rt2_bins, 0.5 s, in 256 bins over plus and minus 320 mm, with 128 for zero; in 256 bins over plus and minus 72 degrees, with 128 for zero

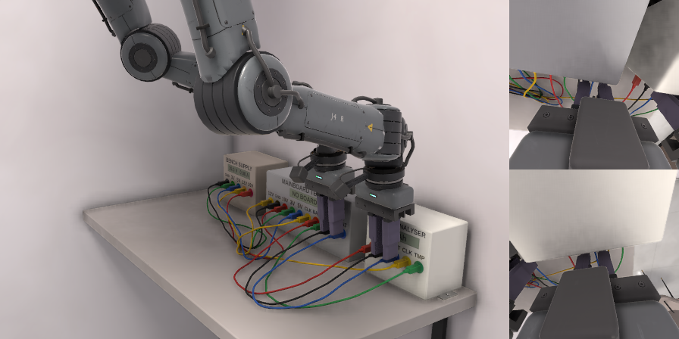R 470 -171 79, 10 1 -100, 6 -100 0, 18. L 460 -30 79, 10 0 -99, 7 -100 0, 18. Base. Camera -226 -906 476, 49 84 -25, 87 -50 1

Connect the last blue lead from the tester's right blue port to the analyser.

0 101 114 148 128 128 128 146 100 139 148 128 128 128 146 128 128 128
